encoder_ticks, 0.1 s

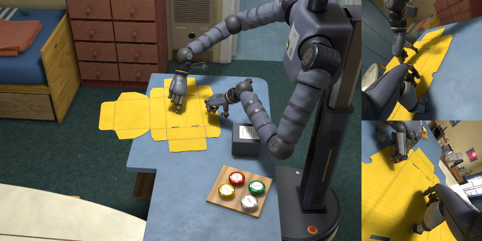R joints 55 30 -73 77 84 -49 -56, 575 -62 16, 22 0 -98, 4 100 1, 60, tips 13 -5 124, 15 96 125, 6 43 74, -10 40 66, -21 39 60. L joints 23 28 -64 120 4 -69 43, 405 4 16, 11 -6 -99, -86 49 -13, 29, tips 16 -16 107, 16 -77 107, 6 -43 75, -10 -40 66, -22 -39 59. Torso joints 749. Base. Camera 511 1544 1236, 3 -77 -63, -100 -2 -2
2679,2387,1220,2930,3002,1496,1408,60,13,-5,124,15,96,125,6,43,74,-10,40,66,-21,39,60,2305,2372,1319,3414,2095,1268,2543,29,16,-16,107,16,-77,107,6,-43,75,-10,-40,66,-22,-39,59,749,0,0,2048

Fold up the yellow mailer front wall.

2668,2382,1221,2904,3015,1500,1380,50,16,6,126,16,84,127,6,43,72,-10,40,64,-21,39,58,2310,2369,1321,3407,2102,1269,2540,28,16,-16,106,16,-77,107,6,-43,74,-10,-40,66,-21,-39,59,748,0,0,2048
